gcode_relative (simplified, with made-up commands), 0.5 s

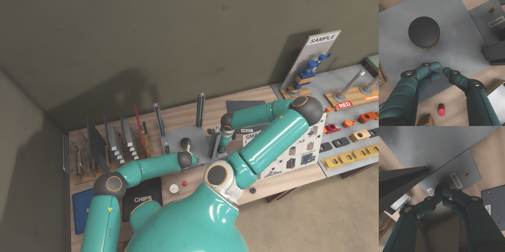R 183 -478 105, 0 0 -100, 50 -87 0, 0, tips 0 -7 143, 12 8 145, -12 8 145. L 267 -330 81, 21 -37 -91, -87 -49 0, 4, tips 0 11 145, 12 -10 147, -12 -10 147. Base. Camera -19 -18 1109, 34 -37 -86, -73 -68 1

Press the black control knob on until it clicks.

T1 G91 G1 X0.1 Y-0.3 Z-14.8 A0.0 B0.0 C0.0 S8.1
T1 M100 (thumb) 0.0 -4.9 1.9
T1 M100 (index) 0.0 3.0 1.9
T1 M100 (middle) 0.0 3.3 1.4
T2 G91 G1 X0.0 Y0.0 Z0.0 A0.0 B0.0 C0.0 S4.2
